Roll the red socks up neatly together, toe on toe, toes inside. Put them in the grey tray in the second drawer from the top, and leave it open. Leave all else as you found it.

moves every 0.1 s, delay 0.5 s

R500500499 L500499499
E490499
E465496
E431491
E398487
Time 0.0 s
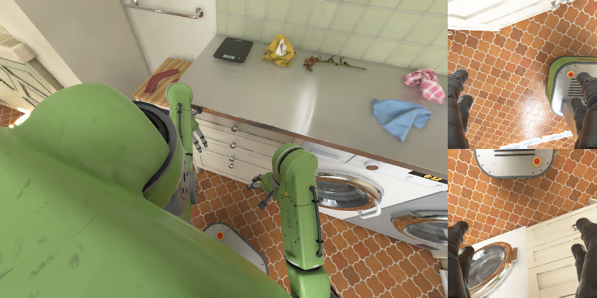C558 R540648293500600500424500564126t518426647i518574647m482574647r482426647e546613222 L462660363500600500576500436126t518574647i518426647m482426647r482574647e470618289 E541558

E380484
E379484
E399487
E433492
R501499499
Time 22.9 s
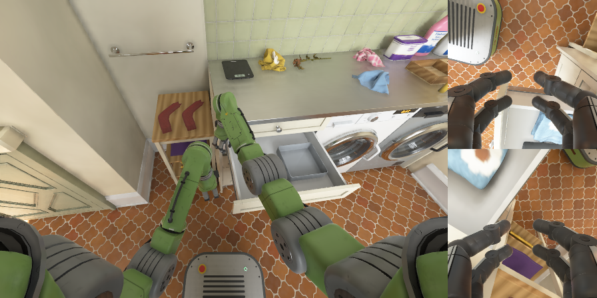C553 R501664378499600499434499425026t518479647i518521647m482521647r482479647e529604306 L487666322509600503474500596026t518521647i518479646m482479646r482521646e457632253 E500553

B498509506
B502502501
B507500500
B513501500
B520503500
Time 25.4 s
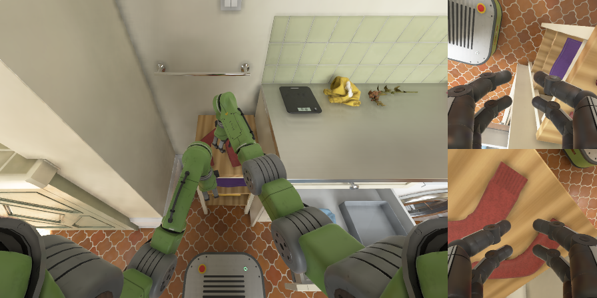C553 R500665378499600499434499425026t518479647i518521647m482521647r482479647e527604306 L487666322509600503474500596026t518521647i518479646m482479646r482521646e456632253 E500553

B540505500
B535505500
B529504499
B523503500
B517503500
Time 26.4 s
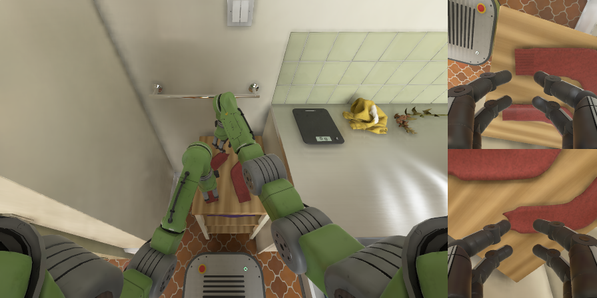C553 R500665378499600499434499425026t518479647i518521647m482521647r482479647e527604306 L487666321509600503474500596026t518521647i518479646m482479646r482521646e455632253 E500553

hold
hold
hold
hold
hold
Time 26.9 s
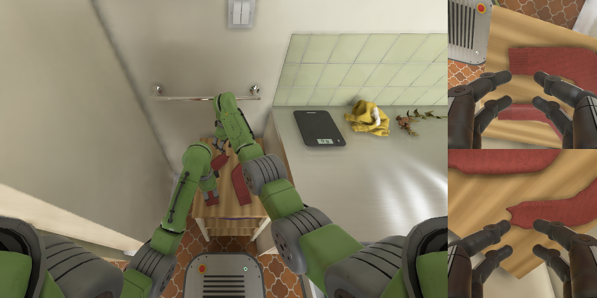C553 R500664379499600499434499425026t518479647i518521647m482521647r482479647e527604307 L487665322509600503474500596026t518521647i518479646m482479646r482521646e455632254 E500553

R500517499 L500516499499500502500
R499535499 L500534500499499504500e501510498
R499546499 L500543500498499506500
R499543499 L499540500499500506500
R500533499 L500532499
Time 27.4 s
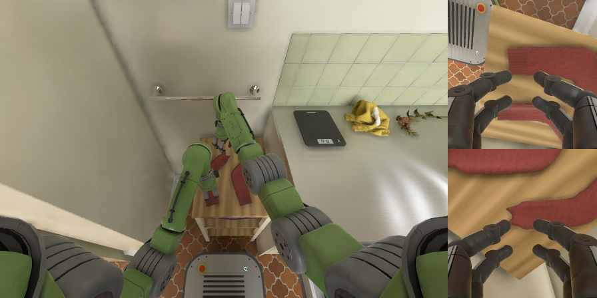C553 R500664378499600499434499425026t518479647i518521647m482521647r482479647e527604306 L487666322509600503473500596026t518521647i518479646m482479646r482521646e456632253 E500553

R500523498 L500523499
R500514499 L500514499
R501510498 L500509499
R501504499 L500504499
R501502499
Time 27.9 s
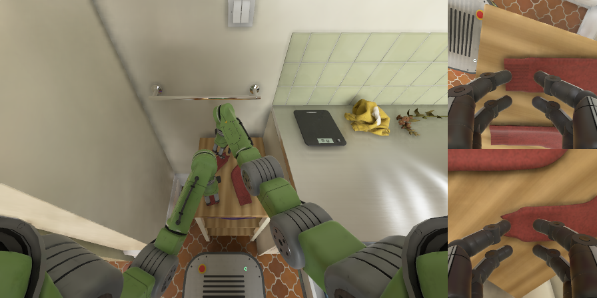C553 R500682378499600498434498425026t518479647i518521647m482521647r482479647e527609307 L486682322501600500473500596026t518521647i518479646m482479646r482521646e456637252 E500553

hold
hold
Lt500501500i500499501
hold
hold
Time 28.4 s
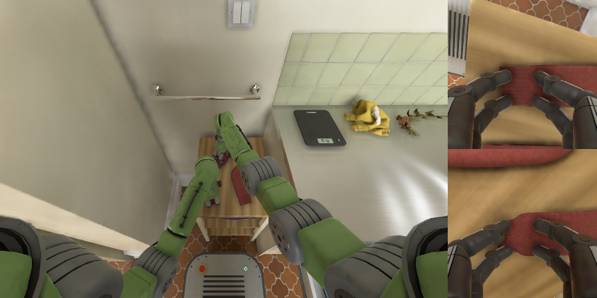C553 R500688378499600499434499425026t518479647i518521647m482521647r482479647e527610308 L486688322501600500473500596025t518521646i518479646m482479646r482521646e455639252 E500553

Lm500499501
hold
R500501499 L500503499
R500503499 L500505499t501500501
R500505499 L500507499
R501505499r500499500
hold
Lt500501500
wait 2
Li500498502
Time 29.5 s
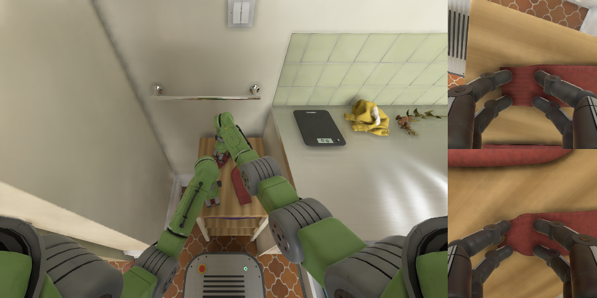C553 R500688379499600500434499425026t518479646i518521646m482521647r482479646e526609309 L486688323501600501473499596025t519521647i518479646m482479646r482521646e456639253 E500553

Lr500500501
Rm500501500 Lt499502500
Rt500501501i500499500m500499500r500500501 Lt499499500i500500501m500501500
R500504498t500501500i500497500m500497500r500502500 L499506499t500498499i500503499m500503499r500497499
R499503497t500505499i500492498m500492498r500507498 L499506500t500494499i500508498m500508498r500492498
R498503496t500509497i500487496m500486496r500513496 L499505501t500491497i500513496m500512496r500487495
R498503496t500509497i500488496m500487496r500512496 L499504501m500511497
R498502496t500507498i500491497m500490497r500509497 L499503500t500494498i500508497m500509497r500491497
Rt500504499i500494498m500494498r500506498 L499502500t500496500i500505499m500505499
R499500496t500503500i500496499r500505499 L499502501m500504499
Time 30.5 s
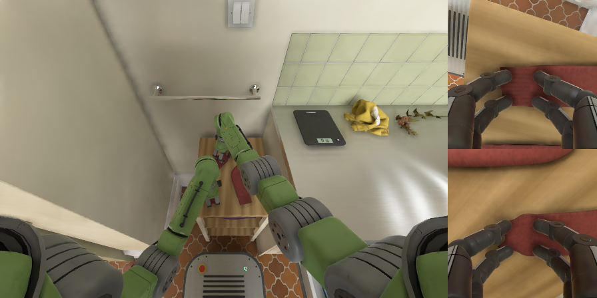C553 R500688379499600500434499425024t518480646i518520646m482520646r482480646e526609309 L486688323501600501473500596023t518519646i518481646m482481646r482520646e456639254 E500553

R498500496499500501500m500495498 L499502501t500497500i500504500m500505499r500495499
R498500497t500503500i500496499m500494498r500506499 L499502501t500497500i500505499m500506499
R498500498i500495499 L499502502r500494499
R499498498t500504499m500493498r500506498 L499500501t500497499i500506498m500507498
R500494498i500494498m500492497r500507498 L499496500t500496499i500507498r500493498
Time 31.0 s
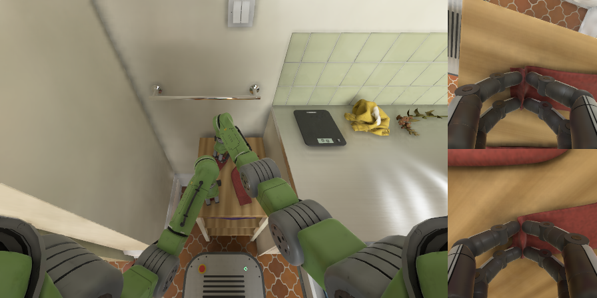C553 R499689377499600499434499425001t518490643i518507642m482508643r482491643e526611307 L486688324501600501473499596002t518510643i518492643m482491643r482508643e456639253 E500553

R501487499i500494498 L501489499m500508497
R502480499t500505499m500492497 L502481499i500507498r500493497
R505474497i500493498m500491497 L505475498t500495498r500492497
R508472496r500508497 L508473497i500508497m500509497
R513473496t500506498i500492497m500490497 L513473496t500494498
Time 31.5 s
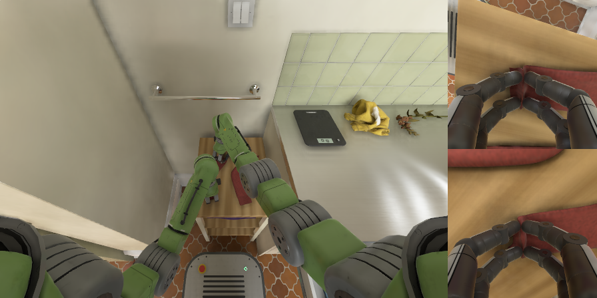C553 R498688376499600498434498425000t518491644i518507643m482508644r482492644e526611306 L485688325501600501473500596001t518509644i518492644m482491644r482508644e456639254 E500553

R516476496m500490496 L516476495
R513484496i500491497r500509497 L513484496
Rt500507497r500510496 L506493498m500509496r500491497
Ri500491496m500490496 Lt500494498i500509497
hold
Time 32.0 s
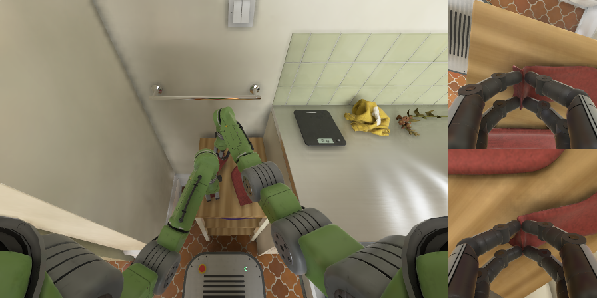C553 R500677376498600499434498425000t518491645i518507644m482508645r482492644e529611304 L488677324501600501473499596001t518509645i518493644m482492645r482508644e457634256 E500553

R500499499 Lt500493497m500510496
Li500509496r500490496
hold
Rr500509496
Ri500492497
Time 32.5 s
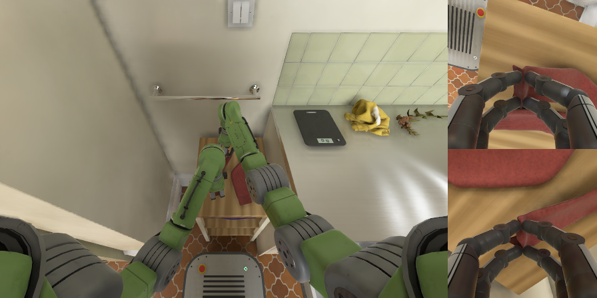C553 R504672375498600498434498425000t519491646i518507645m482508645r482492645e530610303 L492672323501600500473500596001t518509645i518493645m482492645r482508645e458632257 E500553

hold
hold
Rm500491496
Rt500506497
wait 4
Rt500507497m500490496
Ri500492496
hold
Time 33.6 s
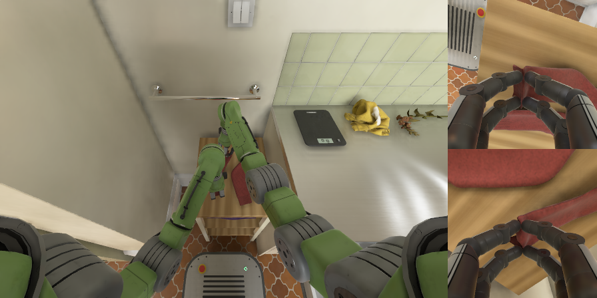C553 R504672375498600498434498425000t519491646i518507645m482508645r482492645e530610303 L492672323501600500473500596000t518509645i518493645m482491645r482508645e458632257 E500553

hold
hold
hold
hold
Rm500491496
hold
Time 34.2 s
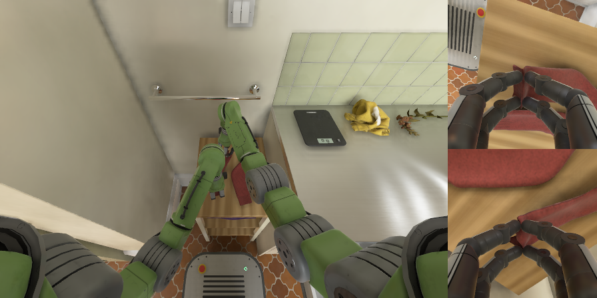C553 R504672375498600498434498425000t519491646i518507645m482507645r482492645e530610303 L492672323501600500473500596000t518509645i518493645m482491645r482508645e458632257 E500553

hold
hold
hold
hold
hold
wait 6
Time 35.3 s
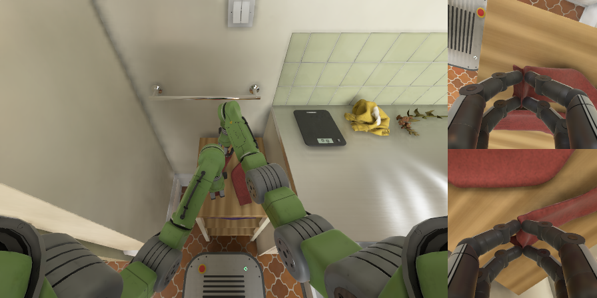C553 R504672375498600498434498425000t519491646i518507645m482507645r482492645e530610303 L492672323501600500473500596000t518509645i518493645m482491645r482508645e458632257 E500553

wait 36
R517499501 L515499501500500498500
R534498503500501500500e516498501 L530498503501501496500
R544498505499502501500 L538498505502502495500
R544498505 L539498505502502495500
R544500504500502500500 L538499504501502494500
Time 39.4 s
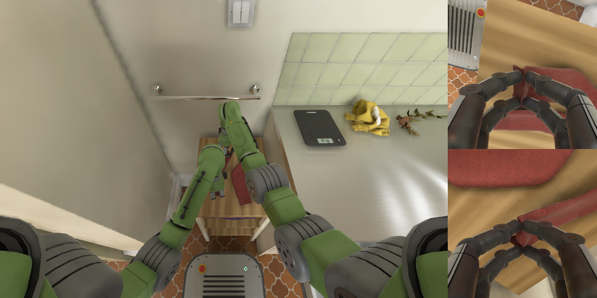C553 R504672375498600498434498425000t519491646i518507645m482507645r482492645e530610303 L492672323501600500473500596000t518509645i518493645m482491645r482508645e458632257 E500553

R541500504 L537499503501501494500
R534507500 L530507500501501496500
R525515496 L524515497
R518522495 L518522495
R513523496 L513524496
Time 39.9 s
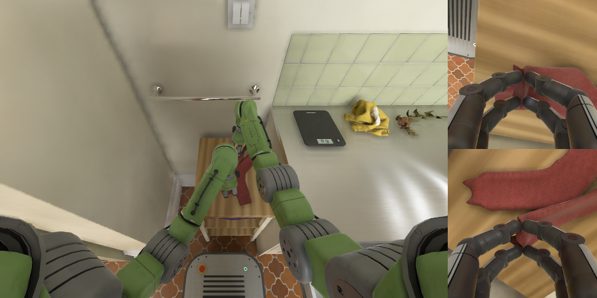C553 R524672377497600498432496427000t519491646i518507645m482507645r482492645e539611303 L509672326508600502476500597000t518509645i518493645m482491645r482508645e464632262 E500553

R507522497i500492497 L508522497
R504519498 L504519498
R502514498 L501514498
R501510498 L500510498t500493497r500491496
R500505499500501500500r500509497 L499505499t500501500i500500499m500501499r500500499
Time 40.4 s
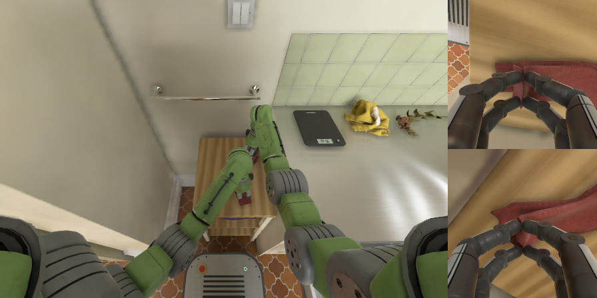C553 R536680377497600498432497427000t519491646i518507645m482507645r482492645e545615301 L521680325511599502477500597000t518509645i518493645m482491645r482508645e468634264 E500553

Lt500517502i500483502m500484502r500517502
R500499499500500500500t500506498 Lt500525502i500471502m500472502r500529502
R499499499 L500500499t500528500i500472501m500473501r500527501
Ri500493497r500508497 Lt500522499i500479500r500517500
Rm500492497 Lt500515498i500490499
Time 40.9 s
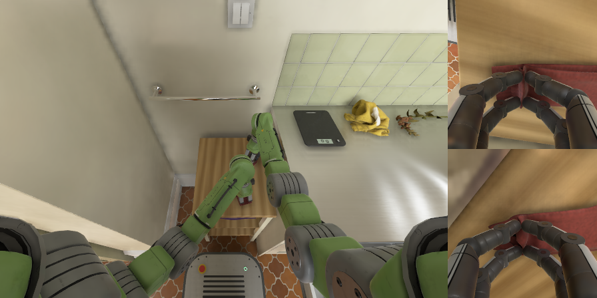C553 R538687376498600498431497427000t519491646i518507645m482507645r482492645e545617301 L522687325512599503476500597001t518509646i518493645m482491645r482508645e467636263 E500553

R500499499t500505498i500494498m500493497r500507497 Lt500509499i500497500
Rt500504499i500495499m500494498r500506498 Lt500503500i500502500m500502500r500498500
Ri500496499m500495498r500505498 Lt500493501i500508500m500508499r500492499
Rt500503499 L500499498t500487500i500513498m500513498r500487498
Ri500497499m500496499r500503499 L500499497t500487500i500514498m500514498r500487498
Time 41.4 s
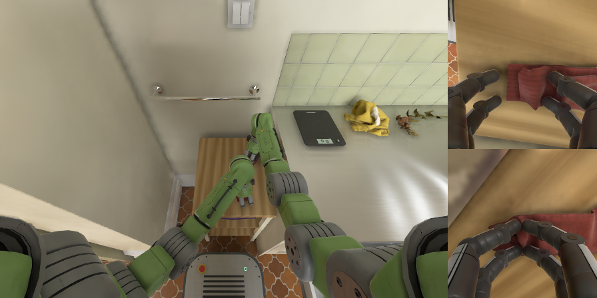C553 R538687377498600497431496427000t519491646i518507645m482508646r482492646e545617301 L522687325512599503476500597065t518543646i518461646m482463647r482537647e467636263 E500553

Rt500502499i500498499m500497499 L500499496t500490499
R499499498t500498500i500502500m500501500r500499500 L500500496t500494500i500505500r500495500
R498498497t500491500i500510500m500509500r500491500 L501500496t500496500m500502501
R498497498t500487501i500515501m500514501r500486501 L501499496i500500501r500499501
R499497499t500489500i500514501m500513501r500487501 L500497496m500500501
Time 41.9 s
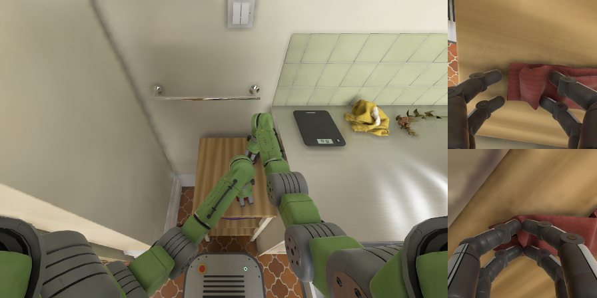C553 R538687376497600497431496427000t519491646i518507646m482508646r482492646e545617301 L523687324512599503476500597043t518533646i518474645m482475645r482525645e467636263 E500553

R501495501 L500494496
R502493501m500504500 L499489497i500500501e500501500
R502490502t500499500i500501500 L491479501501500498500m500499501r500501501e496500500
R502490501 L480470506501499497500t500504501i500491501m500489501r500511501e492498499
R502489501 L468472512501499496500t500510501i500486501m500484501r500516501
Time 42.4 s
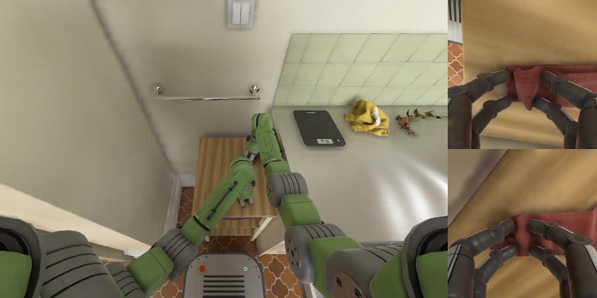C553 R537687376497600498431496427024t519479647i518519647m482519647r482480647e545617301 L523687323512599503476500597036t518528646i518477645m482478646r482522645e467636262 E500553

R502490501 L460482515501500496500i500487500m500486500
R502491502 L455491516501500496500
R502491502 L454495516501500496500
R501493501 L454499516501500496500
R501495501 L455502516501499496500
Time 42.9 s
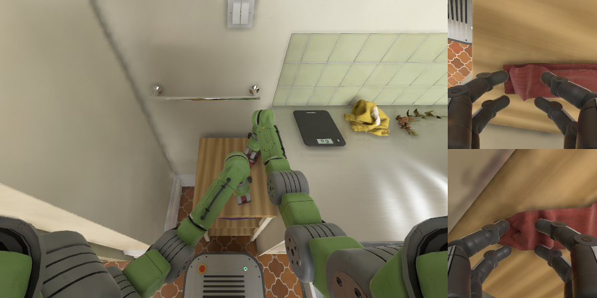C553 R538683377497600498431496428030t519477647i518523647m482523647r482477647e546615302 L516677325516599504476499597046t518532647i518470647m482470647r482530647e464636261 E500553

L455507515501499496500
L455509514501499496500
L456513512501500497500
L460515510501500497500
L475511506501500498500
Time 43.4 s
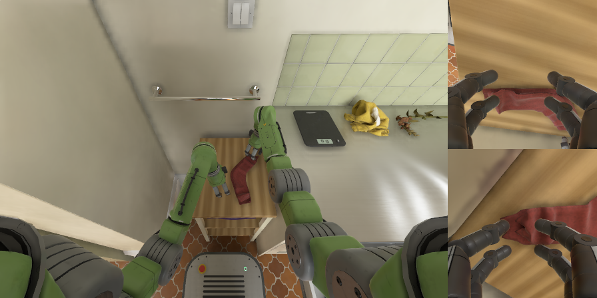C553 R539679378497600498431497427030t519477647i518523647m482523647r482477647e546614303 L493675333524597506475500597060t518538647i518462646m482462647r482538647e456637259 E500553

L490504502
L499500500
hold
hold
R500499499
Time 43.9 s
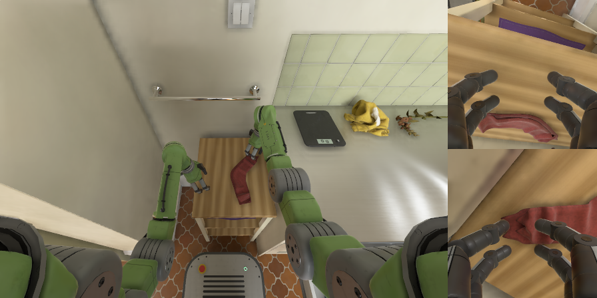C553 R540679378498600498431497427030t519477647i518523647m482523647r482477647e546614303 L474681339530595507475501597060t518538647i518462646m482462647r482538647e452638259 E500553

R500498498
hold
hold
hold
R498506498t500497500i500502500m500502500r500497500
R497514497t500492500i500508500m500508500r500492500
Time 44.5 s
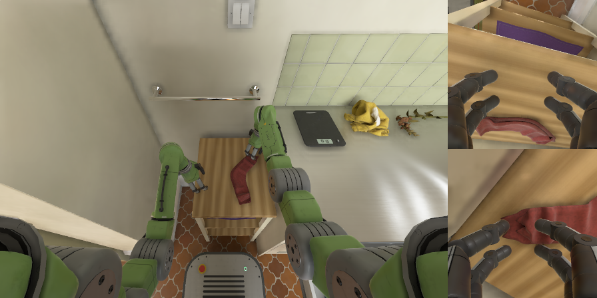C553 R540679378498600497431496427030t519477647i518523647m482523647r482477647e546614303 L473681339530595508475500597060t518538647i518462646m482462647r482538647e452639259 E500553

R496518496t500491500i500509500m500509500r500491500
R496517496
R497516497
R499514498t500501500i500499500m500499500r500501500
R499508498t500502500
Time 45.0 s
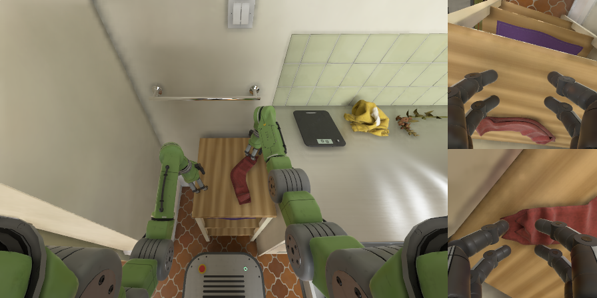C553 R539682378498600497431496427035t519474647i518525647m482525647r482474647e546615302 L473681339530595508475500597060t518538647i518462646m482462647r482538647e452639259 E500553

R499503497t500503500i500497500m500497500r500503500
R498503496r500503500 L500500499
R498503496t500505499i500492498m500492498r500509498
R498503496t500509498i500487497m500487497r500514497
R499503496499500500500t500510498i500486497m500486497r500514497
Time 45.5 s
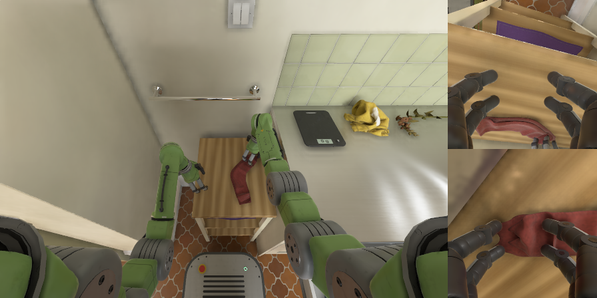C553 R538688377497600498431497427046t519469647i518531647m482531647r482469647e546617302 L473681339530595508475500597060t518538647i518462646m482462647r482538647e452639260 E500553

R499502496t500508498i500489498m500489498r500511498
R499501496t500507499i500492499m500492499r500508499
R498501496t500506499i500493499m500493499r500507499
R498500497500500501500t500505499i500494499m500494499
R498500497499500501500t500505500i500495499m500495499r500505499
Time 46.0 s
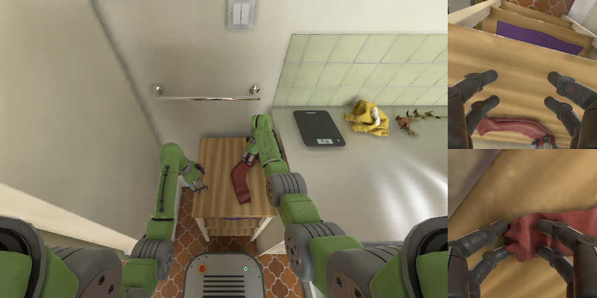C553 R537689376497600497431496427022t519480645i518517644m482517644r482483644e545618301 L473681339530595508475500597060t518538647i518462646m482462647r482538647e452639259 E500553

R499500497t500504500i500495500m500495500r500505499
R498500497499500501500t500504500i500496500r500506499
R498500496499500501500t500504499i500496499m500494499r500507498
R498500496499500501500t500505499i500495499m500493498r500508498
R498501496498500501500
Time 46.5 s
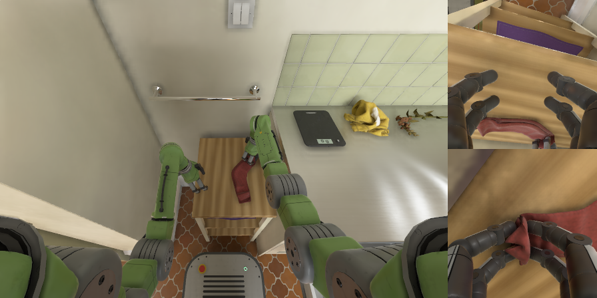C553 R536689375496600496431495427006t519487644i518509642m482510643r482490643e545618301 L473681339530595508475500597060t518538647i518462646m482462647r482538647e452639259 E500553

R498501497498500502500t500505499m500493498r500508497
R498501496i500494498m500492498r500509497
R497498495502500498500t500506498
R497495495506500494500i500493498m500491497r500510497
R496493495508500492500r500510496
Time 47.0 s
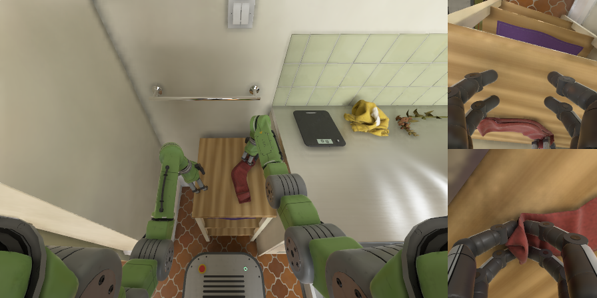C553 R535689374495600495431492428002t519489645i518507643m482509644r482490644e545618301 L473681339530595508475500597060t518538647i518462646m482462647r482538647e452639259 E500553

R496491495509500491500t500506498
R494487493510500490500i500493497r500511496
R492483491511500489500
R490482488512500488500i500492497m500490497
R488484487512500488500t500507497m500490496
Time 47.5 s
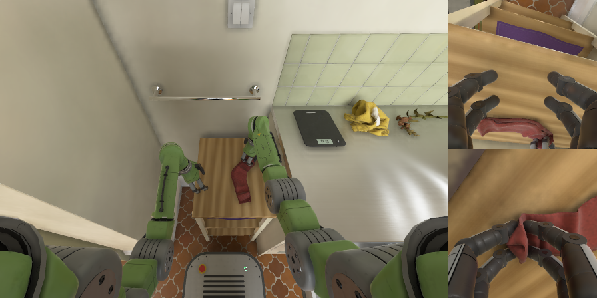C553 R534687372500600500431500428001t519490645i518507644m482509645r482490645e543621295 L473681339530595507475500597060t518538647i518462646m482462647r482538647e452639259 E500553

R488489487512500488500r500511495
R488494488512500488500m500490496
R489500487513500488500
R489504487513500488500
R490508488512500488500
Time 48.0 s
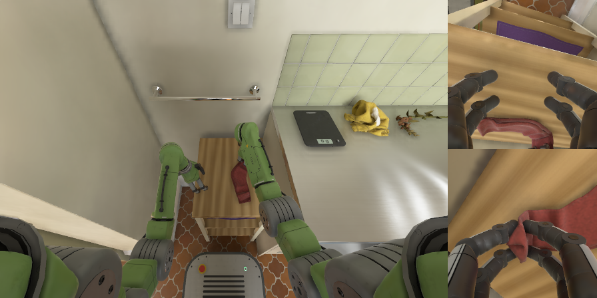C553 R530680368519596520434528430001t519490646i518507644m482509645r482490646e539626282 L473681339530595507475500597060t518538647i518462646m482462647r482538647e452639259 E500553

R491510490512500488500
R492511491512500488500
R493511491512500489500
R495507494507500493500t500502499i500499499m500497498r500505497
R498502497501500499500t500491501i500511502m500509501r500492500
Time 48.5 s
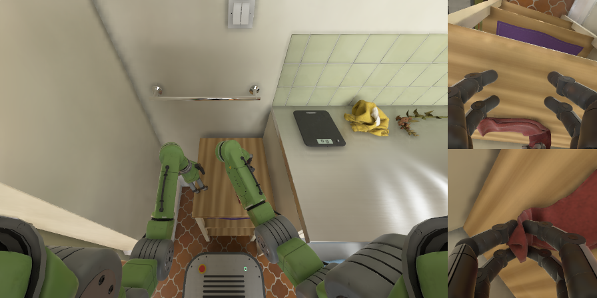C553 R525680363538583540443555440001t519490646i518507644m482509645r482490646e537632270 L473681339530595508475500597060t518538647i518462646m482462647r482538647e452639260 E500553

R500498499496500504500t500484501i500520503m500518502r500484501
R501498499492500508500t500484501i500520502m500519502r500482501
R500498498489500510500i500513501m500513501r500488501
R499498498488500512500t500497500m500505500r500495500
R498498497488500512500
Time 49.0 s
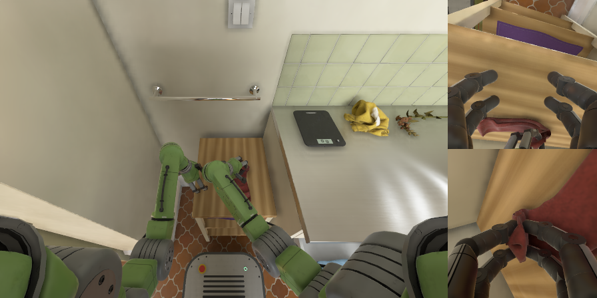C553 R522683361549571551451571449004t519488646i518508644m482510645r482489646e536635265 L474681339530595508475500597060t518538647i518462646m482462647r482538647e452639260 E500553

R498497497488500512500
R498497497489500510500
R498497497491500509500
R497497497493500507500
R497496496494500506500
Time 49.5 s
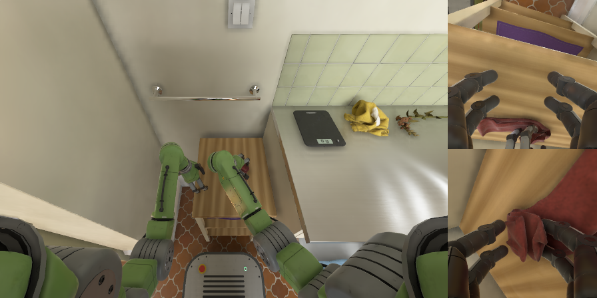C553 R521683359535586537441551438039t519472647i518527647m482527647r482473647e537633269 L473681339530595508475500597060t518538647i518462646m482462647r482538647e452639259 E500553

R497495496494500505500
R497493496494500506500
R497488496494500507500
R500483499493500507500t500502500i500497500m500498500r500502500
R510479509493500507500t500503499i500495499m500495499r500505499e503482519 Le500501501
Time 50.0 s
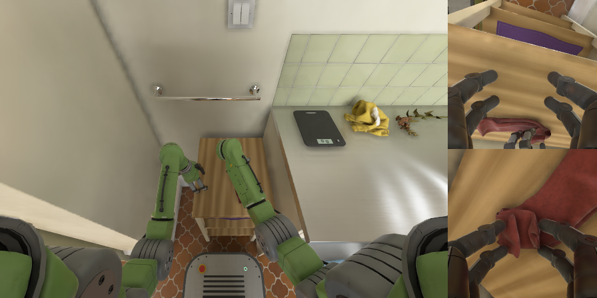C553 R519682357522595523435532431039t519473647i518528647m482527647r482472647e537630273 L473681339530595508475500597060t518538647i518462646m482462647r482538647e452639259 E500553

R520480519493500506500t500502500i500498500m500498500r500502500
R527492527493500506500t500503499i500496499m500496499r500505499
R528505528494500506500t500500501i500501500m500501500r500499500
R519508518496500504500
hold
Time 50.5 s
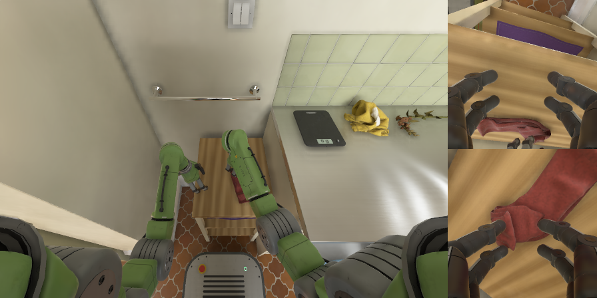C553 R519676358511599512432517428036t519474646i518526647m482526646r482474647e538626278 L473681339530595508475500597060t518538647i518462646m482462647r482538647e452639260 E500553

Rm500501501
hold
R500499499
hold
R501500501
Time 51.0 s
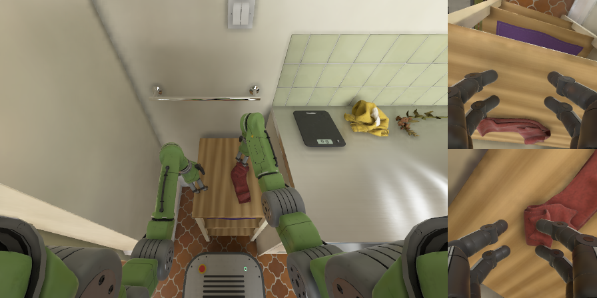C553 R529676367503600503431504427034t519475647i518525646m482525646r482475646e541620289 L473681339530595507475500597060t518538647i518462646m482462647r482538647e452639259 E500553

R500501500
R500500500
L500499499
hold
hold
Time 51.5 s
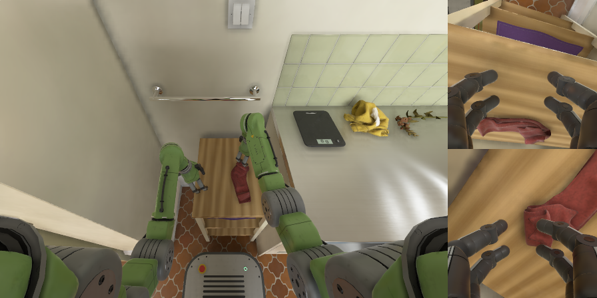C553 R529676367503600504431505427034t519475647i518525646m482525647r482475646e541620290 L473681339530595508475500597060t518538647i518462646m482462647r482538647e452639259 E500553

R499504497499499501500t500507500i500495501m500494500r500505501
R498509496498497502500t500512500i500490501m500488500r500510501
R497511495498496502500t500506499i500489500r500512500
R497511495498497503500t500506499i500494499m500494499r500506499
R498511496498498502500i500497499m500497499r500503499
R498511495t500507498i500494497m500494497r500506497
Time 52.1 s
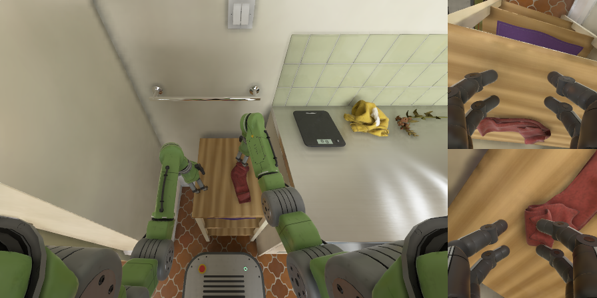C553 R529677367503600503432504427032t519476647i518524646m482524647r482475646e541620290 L473681339530595508475500597060t518538647i518462646m482462647r482538647e452639259 E500553

R494507491t499500500i500499500m500499500r500501500
R490502485t500502499i500495499m500495499r500505499
R488499482t500498501i500501501m500502501r500499501
R489500482t500501500i500499500m500499500r500501500
R488500483t500505499i500495498m500494498r500505498
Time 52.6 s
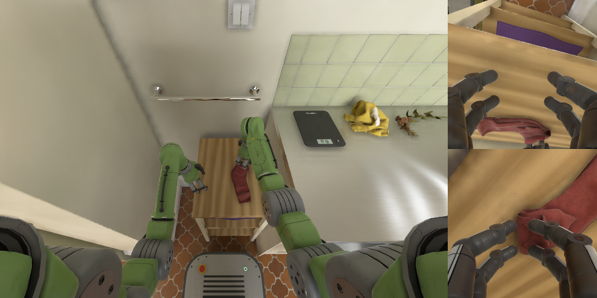C553 R527684365500600499435499424008t519489645i518512645m482512645r482488645e542622290 L473681339530595508475500597060t518538647i518462646m482462647r482538647e452639259 E500553

R488501482500500500500t500507498i500492497m500492497r500508497
R488500482t500505499i500494498m500494498r500506498
R489499483t500501500i500499500m500499500r500502500
R492493487t500499501i500501501m500500501r500500501
R496487493i500501501m500501501r500499501
